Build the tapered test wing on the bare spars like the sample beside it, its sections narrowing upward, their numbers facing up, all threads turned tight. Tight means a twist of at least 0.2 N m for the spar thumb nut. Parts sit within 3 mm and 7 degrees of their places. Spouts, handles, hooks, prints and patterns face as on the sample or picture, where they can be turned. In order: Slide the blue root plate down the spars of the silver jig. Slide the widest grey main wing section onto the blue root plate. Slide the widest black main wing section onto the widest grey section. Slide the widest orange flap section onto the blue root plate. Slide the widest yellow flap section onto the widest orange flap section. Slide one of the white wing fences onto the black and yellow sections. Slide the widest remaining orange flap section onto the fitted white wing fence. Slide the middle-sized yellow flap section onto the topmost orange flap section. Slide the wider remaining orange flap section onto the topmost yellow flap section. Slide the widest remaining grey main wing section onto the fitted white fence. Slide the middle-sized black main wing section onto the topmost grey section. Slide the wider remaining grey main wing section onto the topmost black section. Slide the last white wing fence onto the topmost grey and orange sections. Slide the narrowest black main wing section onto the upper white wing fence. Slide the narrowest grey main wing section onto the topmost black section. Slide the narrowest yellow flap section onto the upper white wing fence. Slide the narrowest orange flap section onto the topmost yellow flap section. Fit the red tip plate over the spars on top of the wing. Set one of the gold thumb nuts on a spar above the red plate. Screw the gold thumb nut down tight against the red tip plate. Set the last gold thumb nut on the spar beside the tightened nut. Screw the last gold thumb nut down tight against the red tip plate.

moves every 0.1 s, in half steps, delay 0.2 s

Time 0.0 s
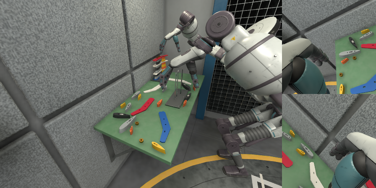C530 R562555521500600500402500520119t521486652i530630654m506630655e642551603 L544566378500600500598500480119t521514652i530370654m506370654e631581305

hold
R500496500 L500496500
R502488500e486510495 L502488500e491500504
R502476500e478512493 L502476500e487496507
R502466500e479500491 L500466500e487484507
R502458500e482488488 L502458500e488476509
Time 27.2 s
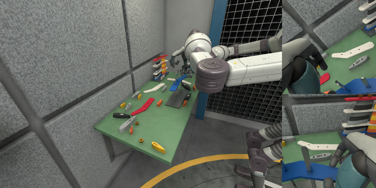C530 R596616516457586471445500583016t525532634i526582635m508555579e732578570 L574584495502600499585497448035t523480640i523403643m508446593e573554370

R502554500502500500500
R500554502
R500554502500500500500t500507497i501491497
R500554500t500504498i501494498
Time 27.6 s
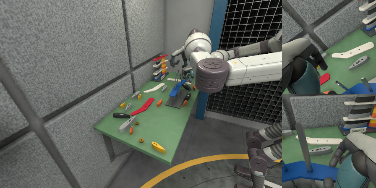C530 R596628516457586472444499583016t525532634i526582635m508555579e733584569 L574584495502600499585497448035t523480640i523403643m508446593e573554371

R500552500t500505498
R502552500t500504498 L500500500502502500500
R500552500t500503498i501495498
R500552500 L500500500500500500500
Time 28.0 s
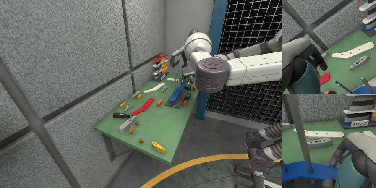C530 R596639516457586472444500583016t525532634i526582636m508555579e734590566 L574584495502600499585498448035t523480640i523403643m508446593e573554371

R500544498500500500500t500504498i501494498
R500538500
R500526500
R501520498t500505498i501493497
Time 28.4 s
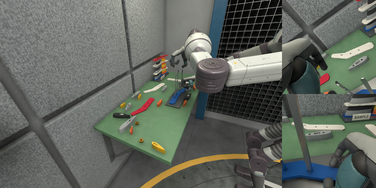C530 R596650516457586472444500583016t525533633i526582636m508555579e735595564 L574584495502600499585498447035t523480640i523403643m508446593e573554370

R500510498
R500508500
Rt500507497i500492497
Ri501491497
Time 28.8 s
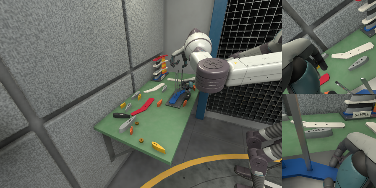C530 R596652516457586472444499583016t524532634i526582635m508555579e735597563 L574584495502600499585498447035t523480640i523403643m508446593e573554370

Rt501509496i501490496
Ri501490497
R500500500500500500500
hold
hold
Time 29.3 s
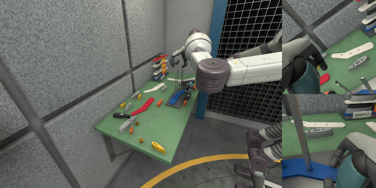C530 R596653516457586472444499583016t524532634i526582635m508555579e735597563 L574584495502600499585498447035t523480640i523403643m508446593e573554370

hold
R500500500500500500500
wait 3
Rt501508497
Rt500504498i501495498
Rt500499500i500500501
Ri500501500
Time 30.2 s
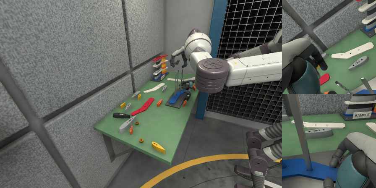C530 R596652516456586472444498583016t524532634i526582635m508555579e736597563 L574584495502600499585498447035t523480640i523403643m508446593e573554370

Rt500499500
Rt500498500i500502500
Rt500498500i499502500
Rt500495500i499506500m500500502
Rt500493501i499509500m500499507
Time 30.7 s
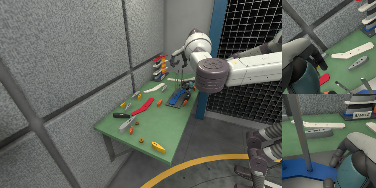C530 R596652516457586472444499583018t524531634i526583635m508555579e736597563 L574584495502600499585498447035t523480640i523403643m508446593e573554370

Rt500495500m500498509
Rm500499509
Rt500500499m500500507
Rm500501505
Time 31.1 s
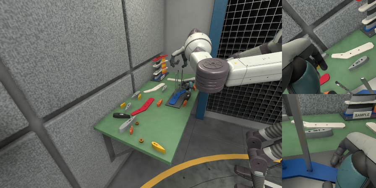C530 R596652516457586472444499583028t524524634i525591635m508554585e736597563 L574584495502600499585498447035t523480640i523403643m508446593e573554370

hold
hold
Rm500500501
Lt500504504i501495505m500500507
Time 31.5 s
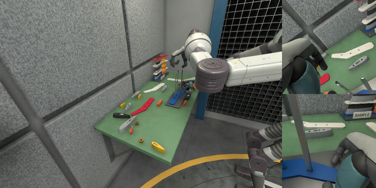C530 R596652516457586472444499583029t524524633i525592635m508555592e736597563 L574584495502600499585498447035t523480640i523403643m508446593e573554370

Lt502514510i503484511m499495528
Lt501524512i507474511m498467552
Lt497527508i507475506m500438554
Lt498518503i507488502m500430533
Lt499510499i505495500m503458509
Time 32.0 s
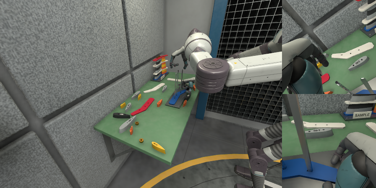C530 R596652516457586472444499583029t524524633i525592635m508554593e736597563 L574584495502600499585498447072t524499652i527381654m506431634e573554370

Lt500504499i503498499m502478499
hold
hold
hold
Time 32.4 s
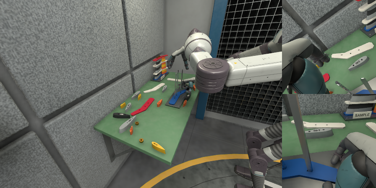C530 R596652516457586472444499583029t524524633i525592635m508554593e736597563 L574584495502600499585498447119t522513652i533374655m509373654e573554370

R505496503
R510486506500500498500
R515466511
R520450513
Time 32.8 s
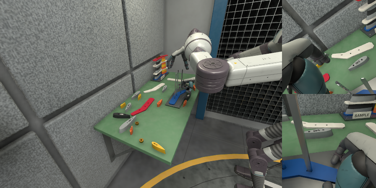C530 R597652516457586472444499583029t524524633i525592635m508554593e736597563 L574584495502600499585498447119t522514652i533376655m509370654e573554370

R518452512
R515466511e512474514
R508480506
R503490503
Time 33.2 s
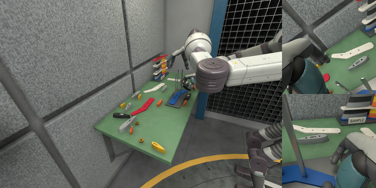C530 R601643519457586472444499583029t524524633i525592635m508554593e740592566 L574584495502600499585498447119t522514652i533376655m509370654e573554370

hold
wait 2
Rt500499501i500501502m500500501
Rt501494509i500509511m499501514
Rt500481518i502523518m498513538
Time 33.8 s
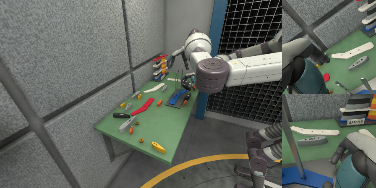C530 R601641520457586472444499583029t524524633i525592635m508554593e741590567 L574584495502600499585498447119t522514652i533376655m509370654e573554370

Rt502470518i506531515m499547556
Rt498469510i508523508m501572546
Rt498481502i507511502m502554525
Rt497493499i504504500m502532503
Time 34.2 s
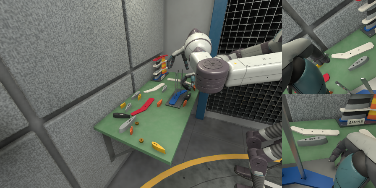C530 R601641520457586472444499583064t525507651i526616653m507566631e741590567 L574584495502600499585498447119t522514652i533376655m509370654e573554370

Rt498497499i502503499m501513499
hold
hold
L487498491t500497501i501500499m500504500
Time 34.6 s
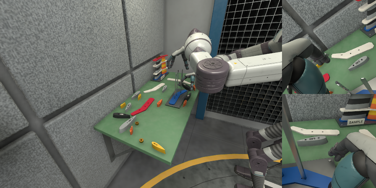C530 R601641520457586472444499583118t522488652i533628654m509625654e741590567 L574584495502600499585498447119t522514652i533376655m509370654e573554370

L471494476502500500500t500494501i501503499m500508500
L447488456504502499500t500491501i501506499m500511500
L426486436504502499500t500489500i500506498m500511500e502494421
L410484422505502497500t499489500i500506499m500511500e506492410
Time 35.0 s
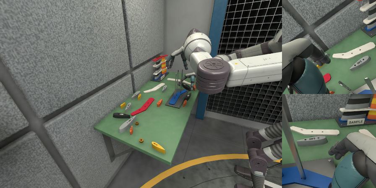C530 R601641520457586472444499583119t522486652i534630654m509630654e741590567 L571583493502600499585498447115t522511653i533378656m509373654e573554367

L404484417505502497500t499489500i500508500m500511500e510494409
L402496418505502497500t500489500i500510500m500511500e514504410
L402506418508502498500t500489500i500511500m500511500e517508415
L403524420506502499500t500489500i500511500m500511500e519512421
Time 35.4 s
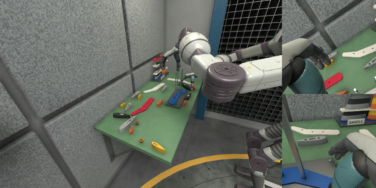C530 R601641519457586472444499583119t522486652i534630654m509630654e741590567 L553580478504600502584498446090t521498653i534387655m509387654e574553349

L405536419505502497500t500489500i500511500m500511500e521516429
L407546421507502496500t500490500i500510500m500510500e522518434
L412554423508502498500t500492500i500505500m500505500
L417564426506502499500t500498500i500504500m500503500
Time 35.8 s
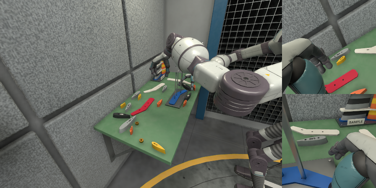C530 R601641520457586472444499583119t522486652i534630654m509630654e741590567 L532584461507600507583498444063t521484653i534401655m509401654e578556332

L418568428505502497500t500498500
L418570428507502496500t500496500i500504500m500504500
L418570430508502498500t500501500i500501500m500501500e512518476
L416570431506502499500t500499500i500499500e511516485
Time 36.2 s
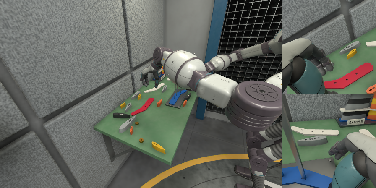C530 R601641519457586472444499583119t522486652i534630654m509630654e741590567 L514597445510599511582499442051t521478653i534407655m509407654e583561322

L416570431506502499500t500501500m500498500e505520497
L417570433505502497500i500499500
L415572433505502497500
L411566436506500499500
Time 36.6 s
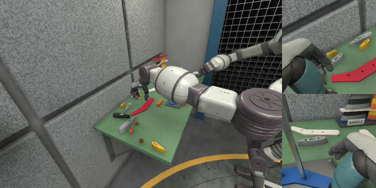C530 R601640519457586472444499583119t522486652i534630654m509630654e741589567 L496612430512598516580499440049t521477653i534407655m509408654e585565319

L414568438506500499500
L421560442504502499500
L429552450502502500500
L445538463502500500500
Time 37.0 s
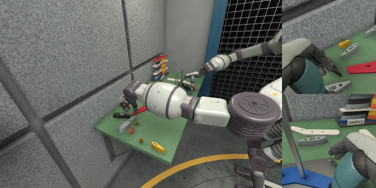C530 R601641519457586472444499583119t522486652i534630654m509630654e741590567 L477627416516597520579500439050t521477653i534407655m509407654e583572326

L461528475
L478516487
L490508494
hold
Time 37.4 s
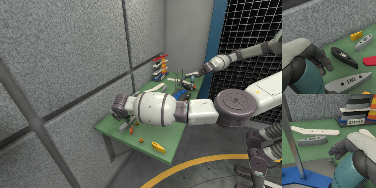C530 R601641520457586472444499583119t522486652i534630654m509630654e741590567 L465637407517596523579500439050t521477653i534407655m509407654e580574340

hold
hold
L498500500
hold
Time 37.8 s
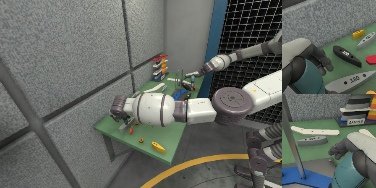C530 R601641519457586472444499583119t522486652i534630654m509630654e741590567 L463638406517596522579500439050t521477653i534407655m509407654e580574342

hold
L505506505
L509512510500502500500
L510524514e502506500
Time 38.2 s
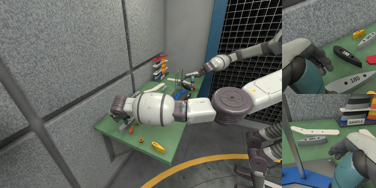C530 R601641520457586472444499583119t522486652i534630654m509630654e741590567 L463638406517596522579500439050t521477653i534407655m509407654e580574342

L508532514
L506540509
L503542503
L500534500
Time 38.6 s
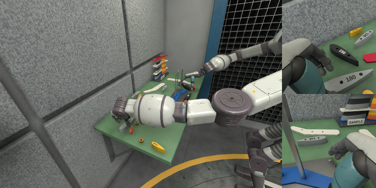C530 R601641519457586472444499583119t522486652i534630654m509630654e741590567 L465642409517596522578500438050t521477653i534407655m509407654e580576342

L500524500t500498500i500502500m500501500
L500514500t500495500i500505500m500504500
L500508500t500495500i500505500
Lt500495500i500504500m500504500
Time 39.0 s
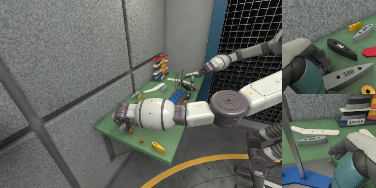C530 R601641520457586472444499583119t522486652i534630654m509630654e741590567 L465650409517596522579500438049t521477653i534408655m509407654e580579345

Lm500501500
Lt501489498i499506499m500505499
Lt500499500i500503500m500502500
Lt500501500i500501500m500504500
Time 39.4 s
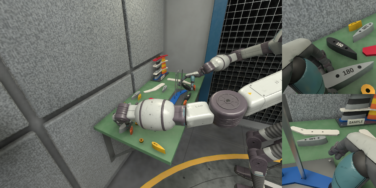C530 R601641520457586472444499583119t522486652i534630654m509630654e741590567 L465651409517596522578500438039t521471653i534413655m509411654e581580346

Lt500493499i500504500
Lt502477494i499510497m500508497
Lt504464488i498516495m499513495
Lt504465488i498517495m499515494
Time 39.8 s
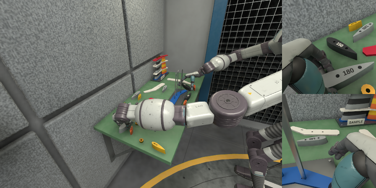C530 R601641520457586472444499583119t522486652i534630654m509630654e741590567 L465651409517596522578500438035t521470653i534415655m509414654e581580345

Lt504465488i498519495m499516494
hold
hold
hold
L500486500
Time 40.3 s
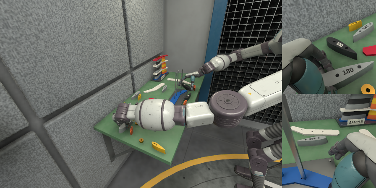C530 R601641520457586472444499583119t522486652i534630654m509630654e741590567 L465651409517596522578500438031t521466653i534415655m509415654e581580345

L500466502
L505436505
L516414513e500466452
L537410530500498500500e506466436
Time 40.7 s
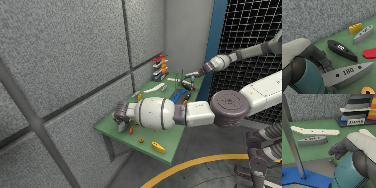C530 R601641520457586472444499583119t522486652i534630654m509630654e741590567 L465646409517596522579500438031t521466653i534415655m509415654e580579344

L559418551e512472433
L572430562502498500500e513476439
L577436565501496498500
L580438568501496498500
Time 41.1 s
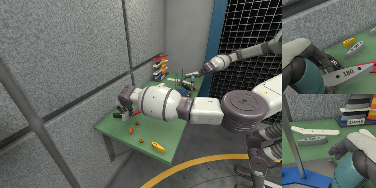C530 R601641519457586472444499583119t522486652i534630654m509630654e741590567 L475628417516596521579500439030t521466653i534416655m509415654e582572331

L580440568
L579440566502498500500
L579440564501496498500
L581440566501496498500e497478495
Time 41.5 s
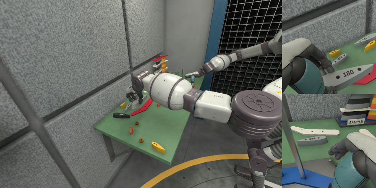C530 R601641520457586472444499583119t522486652i534630654m509630654e741590567 L492615432516596522581500441030t521466653i534416655m509415654e584568322

L581440566e494476501
L581440566500498500500e494480508
L580440564500496498500e491484515
L582444563500496498500e489486521
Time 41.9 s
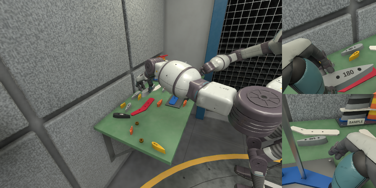C530 R601641520457586472444499583119t522486652i534630654m509630654e741590567 L509602446515596523583501444030t521466653i534416655m509415654e584563321

L584446563e488486526
L586446562500498500500e487482528
L588450562500496498500
L593454563
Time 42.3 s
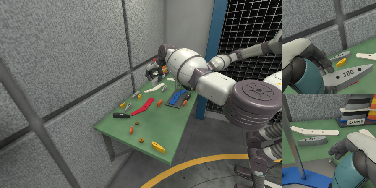C530 R601641520457586472444499583119t522486652i534630654m509630654e741589567 L527590459514596523584500446030t521466653i534416655m509415654e581560325

L594460559500498500500t506466487
L592472553500498500500
L588482544e489492538
L573492535e491494529
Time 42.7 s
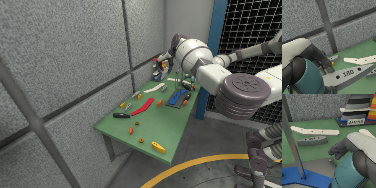C530 R601641520457586472444499583119t522486652i534630654m509630654e741590567 L547581472513596523586501448030t521466653i534416655m509415654e578558333

L558496526e494498524
L540504519e496504517
L523508511e498504509
L512512505
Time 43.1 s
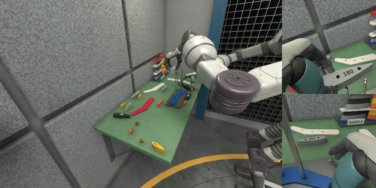C530 R601641520457586472444499583119t522486652i534630654m509630654e741590567 L562579479513596524586501449030t522466653i534415655m509415654e576557340

L502508501
hold
hold
hold
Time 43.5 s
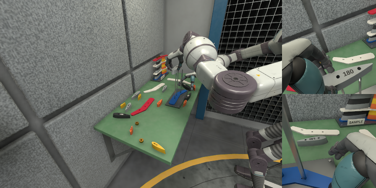C530 R601641520457586472444499583119t522486652i534630654m509630654e741590567 L564581480514596523586500448030t522466653i534415655m509415654e576558341

L502500500502500500500
L503500497504498499500
L505500495504498501500t504466488i497520494
L504500493504500501500
L503504495504500501500
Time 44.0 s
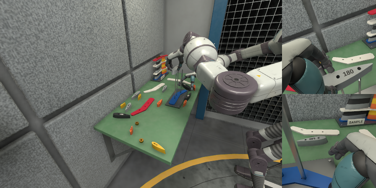C530 R601641520457586472444499583119t522486652i534630654m509630654e741590567 L565581480514596525586500449030t522466653i534415655m509415654e576558340

L501508498
L500510500
L500512500
L500512500
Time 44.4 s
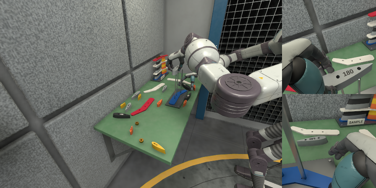C530 R601641519457586472444499583119t522486652i534630654m509630654e741590567 L565582479513595527586503449030t522466653i533415655m509415654e577560338

L500510500
L500508500
L500510500
L500510500
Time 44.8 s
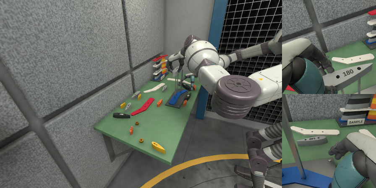C530 R601641520457586472444499583119t522486652i534630654m509630654e741590567 L565584479513595527586502449030t522466653i533415655m509415654e577561338

L500510500
L500510500
L500510500
L500508500
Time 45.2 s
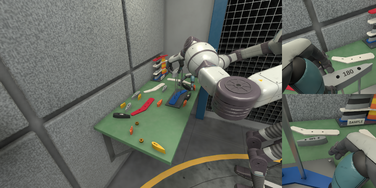C530 R601641520457586472444499583119t522486652i534630654m509630654e741590567 L565586479513595527586503449030t522466653i533415655m509415654e578562337

hold
L500498500
hold
hold
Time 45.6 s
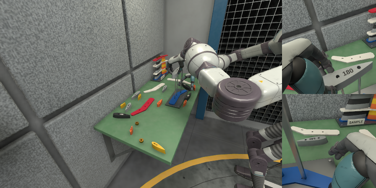C530 R601641519457586472444499583119t522486652i534630654m509630654e741590567 L565588479514595528586503449030t522466653i533415655m509415654e578563337

hold
hold
hold
L500500502498500500500
L500500502496500501500
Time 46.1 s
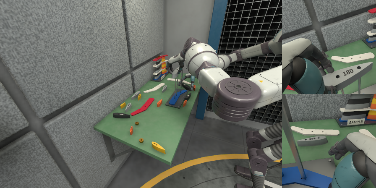C530 R601641519457586472444499583119t522486652i534630654m509630654e741590567 L565587479514595528586503449030t522466653i533415655m509415654e578563337

L500500502495502503500
L500500502493502504500
L500500502493500504500
hold
